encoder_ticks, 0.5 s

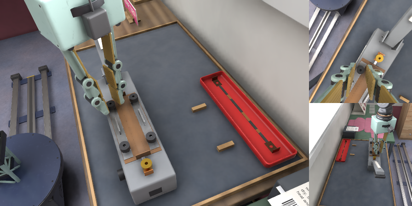R joints 37 40 120 0 21 -149, 557 -391 888, 0 0 -100, 92 38 0, 28. Torso joints 150. Camera 562 -781 1245, 16 67 -72, 94 -34 -11
2464,2498,3411,2045,2284,354,28,150

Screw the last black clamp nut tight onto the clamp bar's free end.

2464,2498,3411,2045,2284,357,0,150
